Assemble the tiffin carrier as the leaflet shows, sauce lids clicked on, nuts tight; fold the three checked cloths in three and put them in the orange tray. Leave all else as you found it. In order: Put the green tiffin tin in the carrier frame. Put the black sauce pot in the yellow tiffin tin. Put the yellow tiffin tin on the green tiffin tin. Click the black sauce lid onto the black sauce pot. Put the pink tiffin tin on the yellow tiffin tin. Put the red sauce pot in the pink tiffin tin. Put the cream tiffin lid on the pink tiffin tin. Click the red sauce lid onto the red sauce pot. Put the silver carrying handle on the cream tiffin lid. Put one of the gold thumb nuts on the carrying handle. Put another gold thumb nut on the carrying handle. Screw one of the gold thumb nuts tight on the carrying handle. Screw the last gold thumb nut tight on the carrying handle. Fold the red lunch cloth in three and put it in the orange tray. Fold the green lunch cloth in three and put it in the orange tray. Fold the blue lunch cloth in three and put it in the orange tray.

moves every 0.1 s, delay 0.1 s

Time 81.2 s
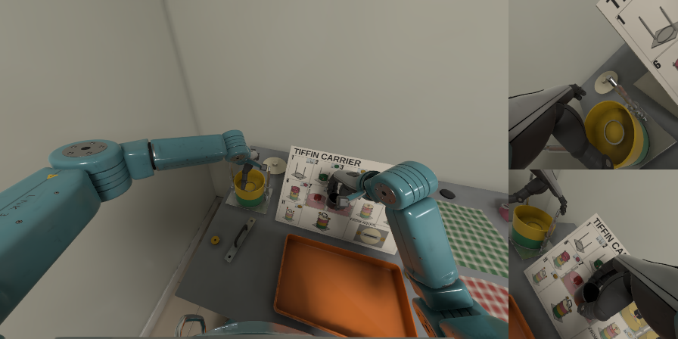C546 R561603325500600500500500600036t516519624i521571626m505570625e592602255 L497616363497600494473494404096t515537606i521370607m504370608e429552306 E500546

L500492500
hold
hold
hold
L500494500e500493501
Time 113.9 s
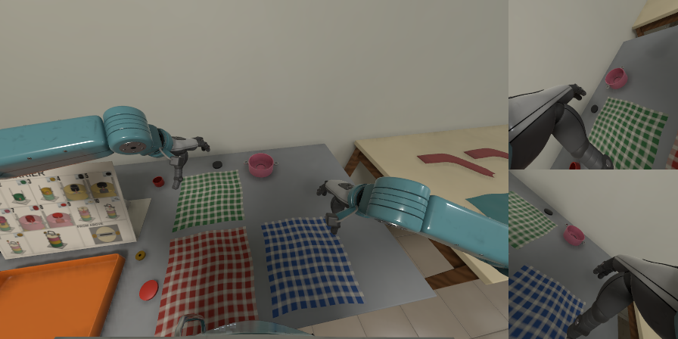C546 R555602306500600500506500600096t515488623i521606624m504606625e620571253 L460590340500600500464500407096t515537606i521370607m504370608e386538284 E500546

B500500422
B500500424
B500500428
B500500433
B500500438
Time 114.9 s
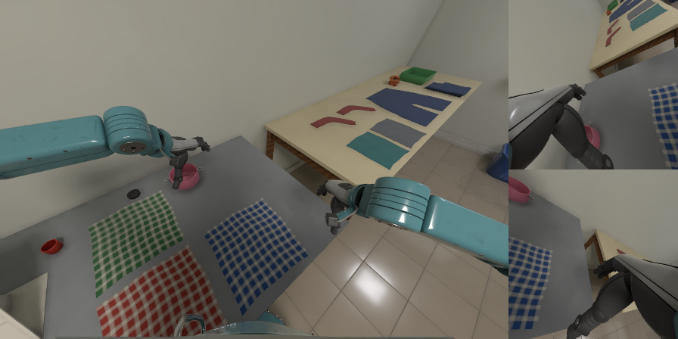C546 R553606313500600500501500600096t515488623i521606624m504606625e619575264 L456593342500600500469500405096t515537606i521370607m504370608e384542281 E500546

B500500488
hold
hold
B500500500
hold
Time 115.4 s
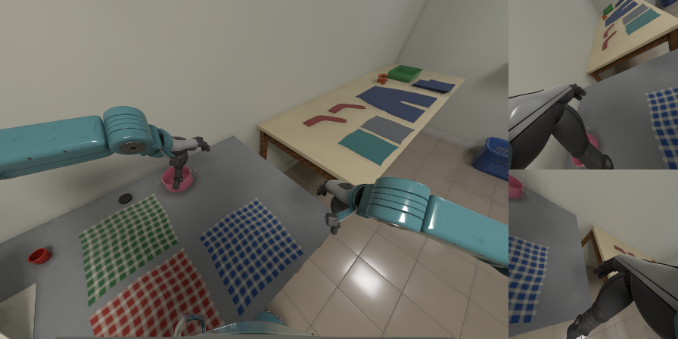C546 R555602313500600500500500600096t515488623i521606624m504606625e622571264 L457589341500600500470500405096t515537606i521370607m504370608e386538281 E500546

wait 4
E514499
E541497
E570494
E587493
E581494
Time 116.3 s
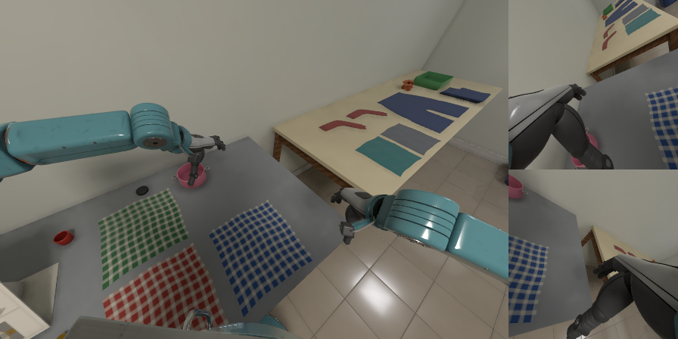C545 R560606308500600500509500600096t515488623i521606624m504606625e622575253 L465593345500600500461500408096t515537606i521370607m504370608e389542292 E511545

E555496
hold
hold
hold
hold
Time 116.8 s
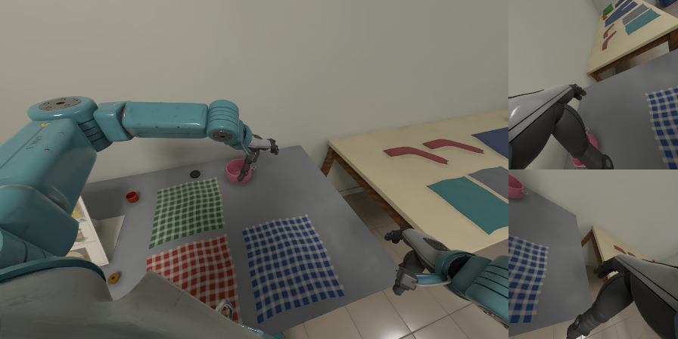C544 R580606285500600500540500592096t515488623i521606624m504606625e622575213 L503594350500600500434500425096t515537606i521370607m504370608e413542323 E525544

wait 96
Lt500499501i500501501
Lt500494506i500507507m500504503
Lt501487512i500512511m500512510
Lt498480515i500521515m500515513
Lt499481511i500515510m500515512
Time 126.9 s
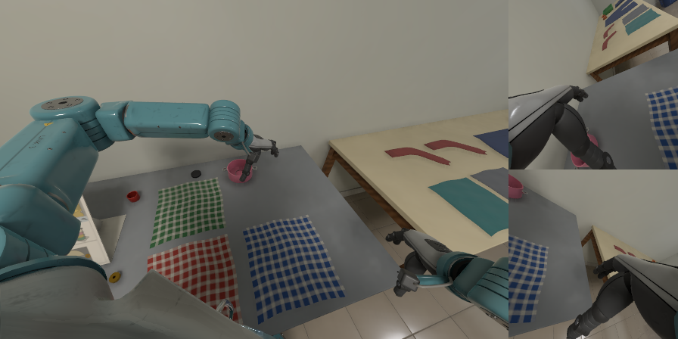C544 R581606285500600500541500591096t515488623i521606624m504606625e622575212 L503594350500600500433500425096t515528614i521378615m504377615e414542324 E525544

Lt501487506i500513506m500511507
Lt501494503i500506503m500510505
Lm500506502
hold
hold
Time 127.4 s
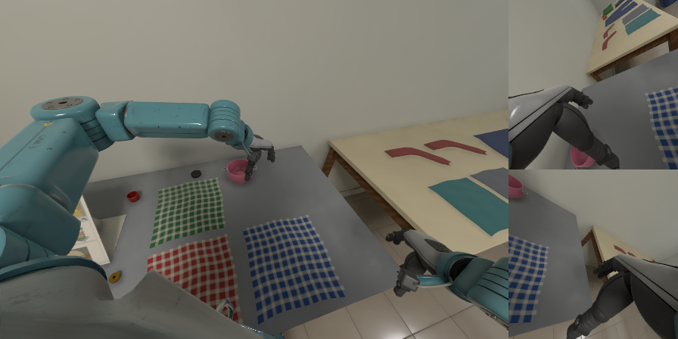C544 R581606285500600500541500591096t515488623i521606624m504606625e622575212 L503594350500600500433500425096t515512623i521394624m504393625e414542324 E525544

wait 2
L495502503500498500500t500493501i500506501m500503500
L488505507500496500500t500488501i500512501m500508500
L480509512500494500500t500484501i500515501m500513500
L474512516500492500500t500487500i500513500m500513500
L469515519500490500500t500495500i500506500m500512500
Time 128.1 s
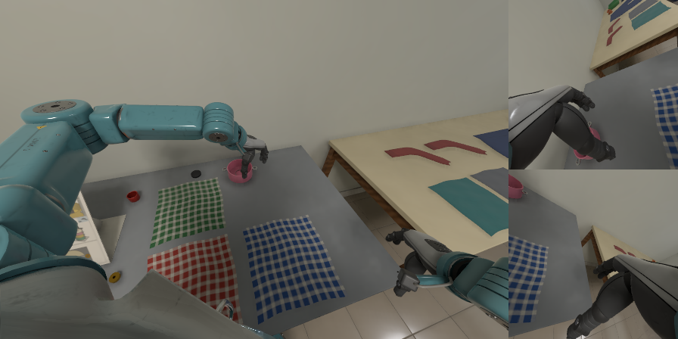C544 R580606285500600500540500591096t515488623i521606624m504606625e622575212 L497596354500600500439500421078t515498624i521408625m504403625e411543322 E525544

L465516522500488500500t500497500i500504500m500505500
L463517523500488500500t500498500i500501500m500500501
L463517523500488500500t500498500m500502500
L463517522500488501500e486501490
L463516523501487501500e488500491
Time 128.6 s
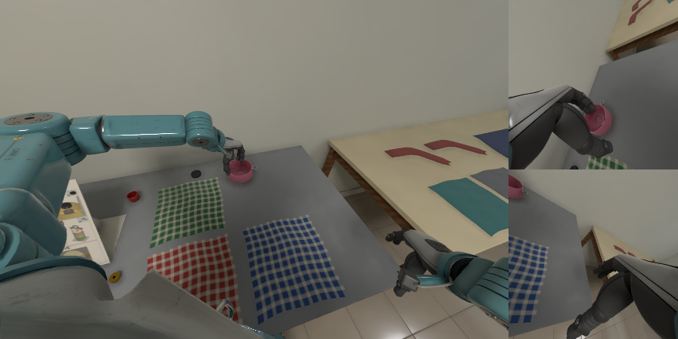C544 R581606285500600500540500591096t515488623i521606624m504606625e622575212 L477606366500600499459499409066t515493624i521413625m504412625e400546315 E525544

L462517523501487500500e490501492
L462518523500488500500
L463517523500488500500
L463516523500488500500
L464516522500488500500
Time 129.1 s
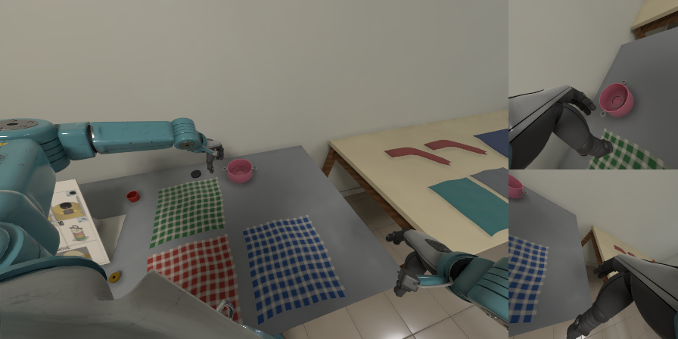C544 R581606285500600500541500591096t515488623i521606624m504606625e622575212 L459614377500600500478500402065t515493624i521413625m504413625e396547312 E525544

L464516522501487500500
L467517521501487501500
L469517521500488501500
L471520522500492500500
L471524523501494500500
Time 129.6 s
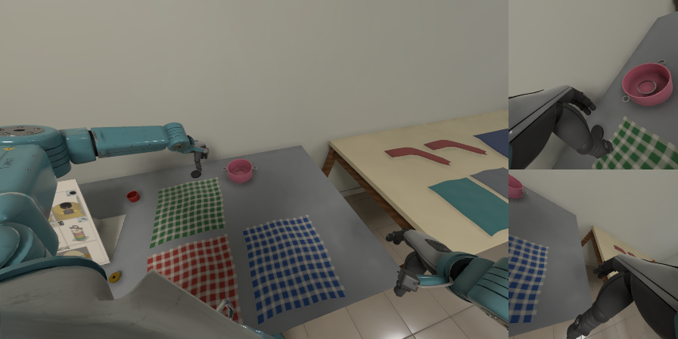C544 R581606285500600500541500591096t515488623i521606624m504606625e622575212 L439624389500600499501499400065t515493624i521413625m504413625e396551312 E525544

L472527524501495500500
L473528524500495500500e516510510
L476526522500496500500
L480522520501496500500
L484518514501496501500
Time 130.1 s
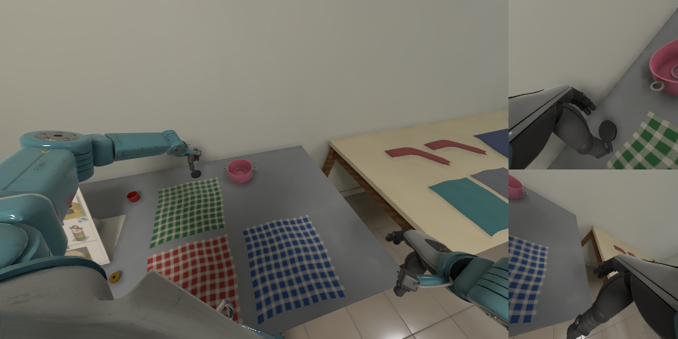C544 R581606285500600500541500591096t515488623i521606624m504606625e622575212 L427637400500600499509499400065t515493624i521413625m504413625e402555315 E525544

L489512510
L494506506
hold
hold
hold
hold
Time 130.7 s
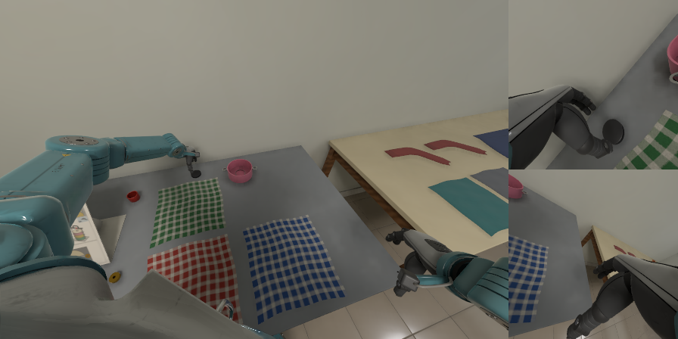C544 R581606285500600500540500591096t515488623i521606624m504606625e622575212 L423641404500600500511500401065t515493624i521413625m504413625e407559318 E525544

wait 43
L500504500
L500508500
L501514500
L502517500
L501519500501499500500
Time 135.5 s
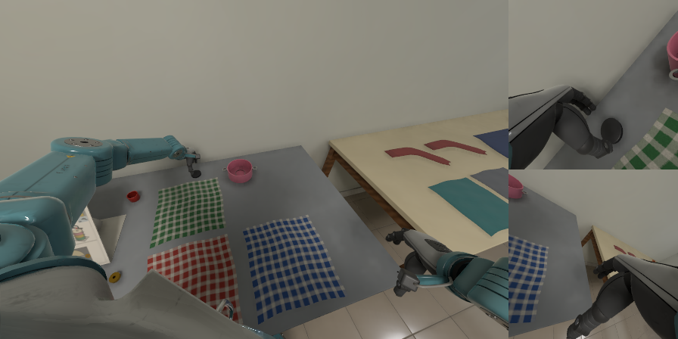C544 R581606285500600500541500591096t515488623i521606624m504606625e622575212 L423644404500600500511500401065t515493624i521413625m504413625e409561318 E525544

L501518500
L500515500
L500511500
hold
hold
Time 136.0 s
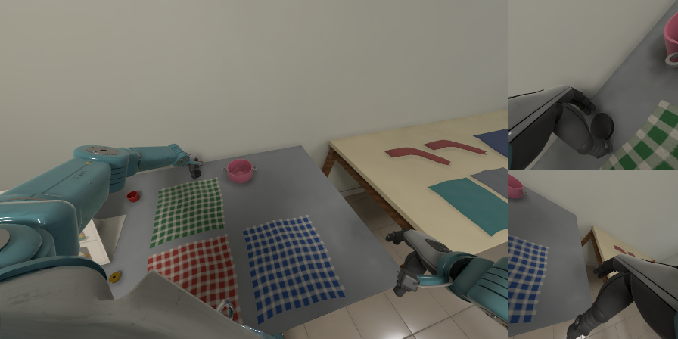C544 R581606285500600500541500591096t515488623i521606624m504606625e622575212 L423653404500600501512501401065t515493624i521413625m504413625e414567319 E525544

L500500501
hold
hold
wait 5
L500501500
hold
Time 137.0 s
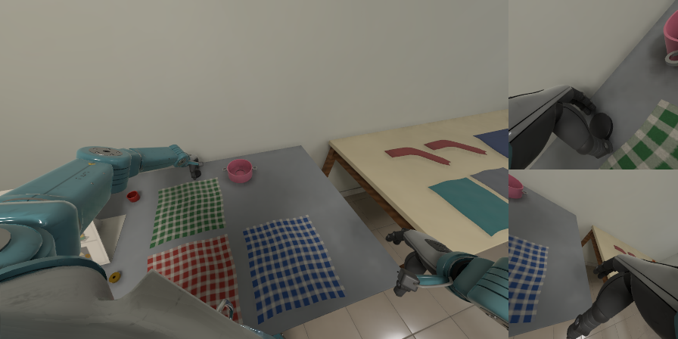C544 R581606285500600500541500591096t515488623i521606624m504606625e622575212 L423653404500600501512501401065t515493624i521413625m504413625e414567319 E525544

L500502500
L500502500
L500502500
L500502500
L500503500
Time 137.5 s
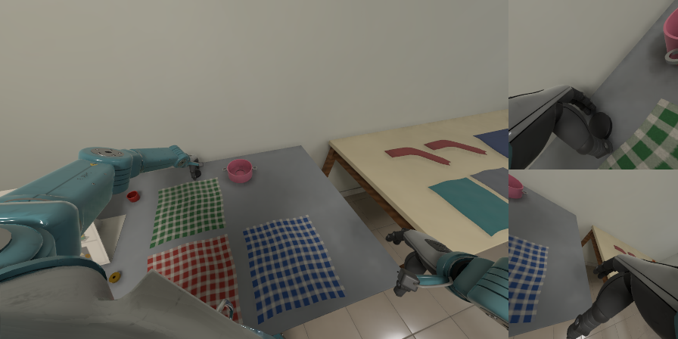C544 R581606285500600500541500591096t515488623i521606624m504606625e622575212 L423654404500600501512501401065t515493624i521413625m504413625e415568319 E525544

hold
L500502500
L500503500
L500504500
L500505500
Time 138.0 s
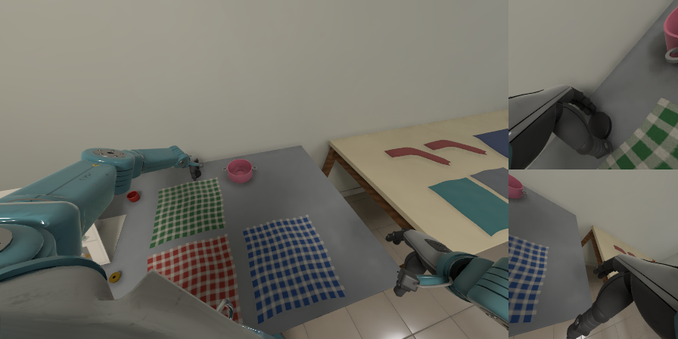C544 R581606285500600500541500591096t515488623i521606624m504606625e622575212 L423655404500600501512501401066t515493624i521413625m504413625e416569319 E525544

L500500500
hold
hold
hold
hold
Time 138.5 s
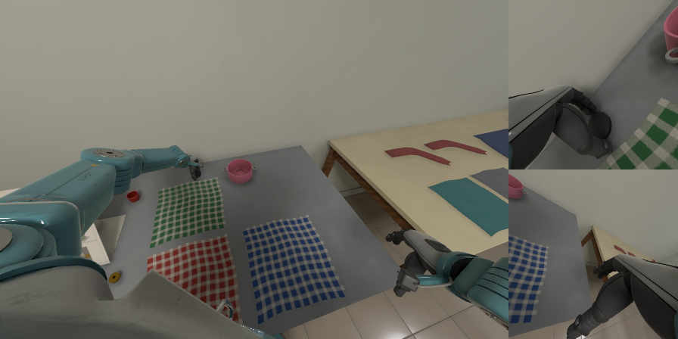C544 R581606285500600500541500591096t515488623i521606624m504606625e622575212 L423655404500600501512501401065t515493624i521413625m504413625e415568319 E525544

hold
hold
hold
hold
Lt501501500
hold
hold
hold
hold
hold
hold
hold
Lt500500501
hold
hold
hold
hold
Lt499500499
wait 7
Lt500497500i500503500m500502500
Lt500494500i500506500m500505500
hold
Lt500495500i500505500m500505500
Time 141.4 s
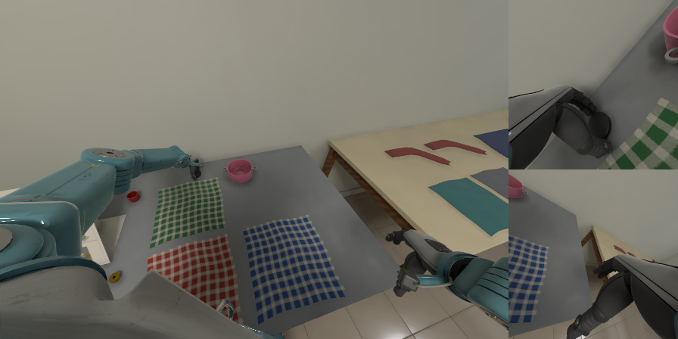C544 R581606285500600500541500591096t515488623i521606624m504606625e622575212 L423655404500600501512501401062t515492624i521415625m504415625e415568319 E525544

L500501500t500495500i500505500m500505500
Li500505500m500505500
Lt500496500i500505500m500505500
Lt500496500i500505500m500505500
Lt500495500i500505500m500505500
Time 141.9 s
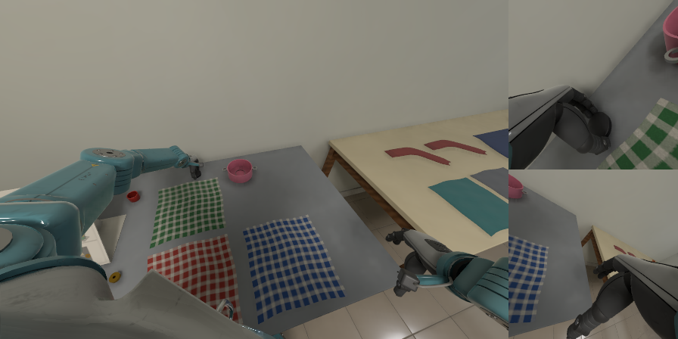C544 R581606285500600500541500591096t515488623i521606624m504606625e622575212 L423655404500600501512501401049t515487624i521423625m504423625e415568319 E525544

L500500500t501500500i500499500m500505500
Lt500497500i500501500m499500500
L500501500t501490499i500506499m500501499
Lt501482498i500511498m500503499
Lt501480497i500512498m500506499
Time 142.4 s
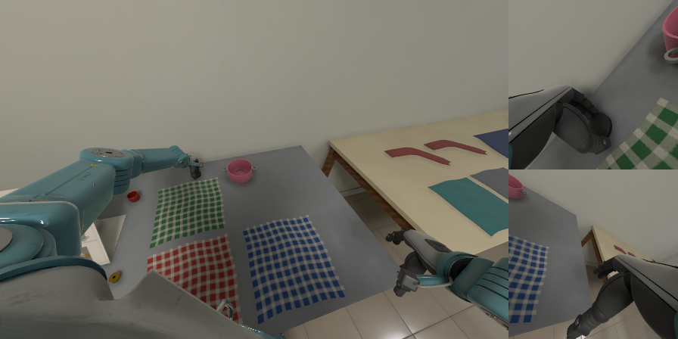C544 R581606285500600500541500591096t515488623i521606624m504606625e622575212 L423655404500600501512501401045t515485624i521425625m504426625e415568319 E525544

Lt501480497i500513498m500507499
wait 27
L500499500
L500497500
L500495501
L500493500
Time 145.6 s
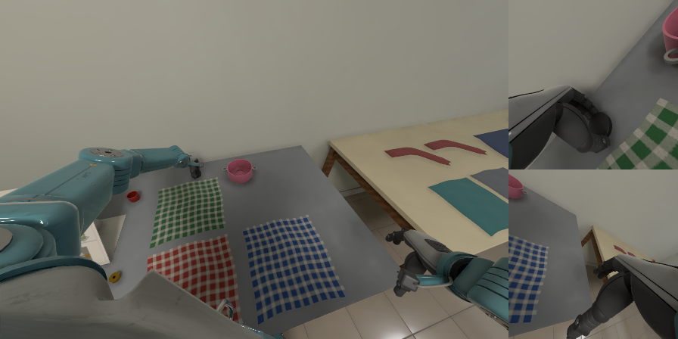C544 R580606285500600500541500591096t515488623i521606624m504606625e622575212 L423654404500600501512501401044t515485624i521426626m504427625e414568319 E525544

L500492500
L499492500
L500492500
L500492500
L500492500
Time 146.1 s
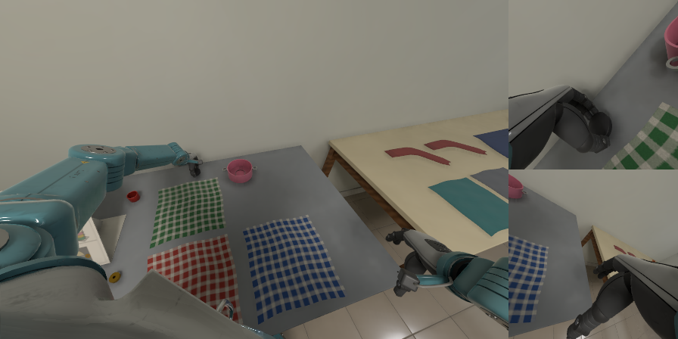C544 R581606285500600500541500591096t515488623i521606624m504606625e622575212 L423650404500600501512501401044t515485624i521426626m504427625e412565318 E525544

L500493500
L500494500
L500495500
hold
hold
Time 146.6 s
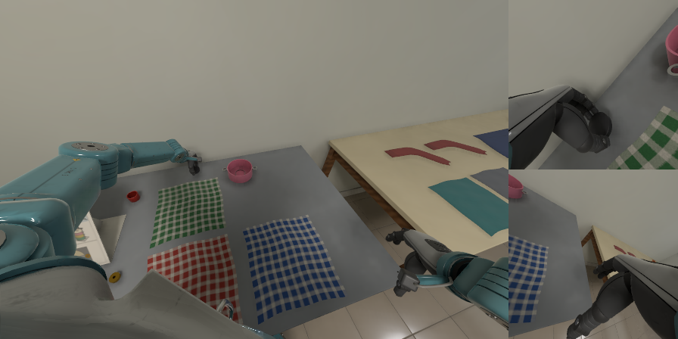C544 R581606285500600500541500591096t515488623i521606624m504606625e622575212 L423647404500600501512501401044t515485624i521426626m504427625e410563318 E525544

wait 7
Lt500480497i499513497m501507498
hold
hold
hold
hold
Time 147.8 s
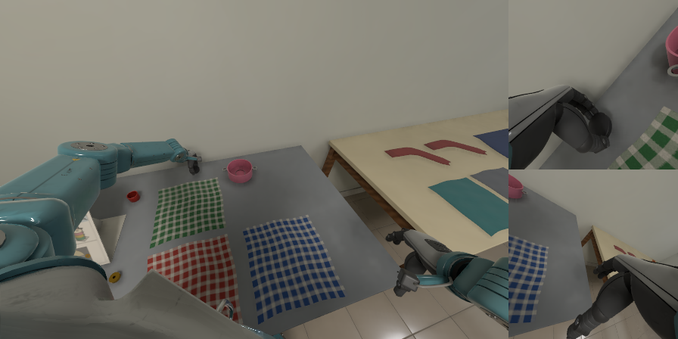C544 R581606285500600500541500591096t515488623i521606624m504606625e622575212 L423647404500600501512501401044t514485624i521426625m504427625e409563318 E525544

hold
hold
Lt503480497
hold
hold
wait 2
